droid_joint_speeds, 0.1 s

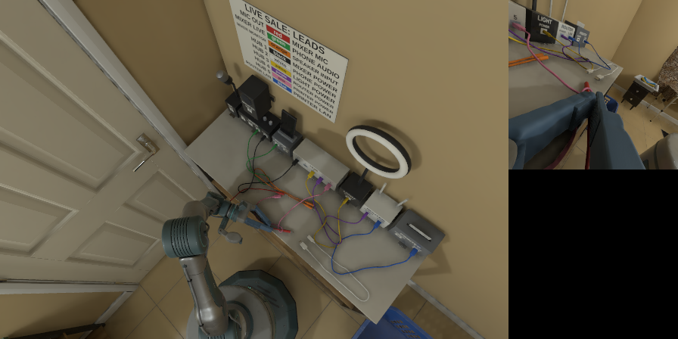R joints -34 35 121 122 -90 153, 424 13 872, 7 -97 -22, -99 -10 12, 0. Torso joints 20. Base. Camera 273 -177 2046, 27 28 -92, 45 -88 -14

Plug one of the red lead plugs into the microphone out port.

[-0.18, 0.00, -0.12, 0.16, -0.13, -0.06, 1.00, 0.000, 0.000, 0.000, 0.00]
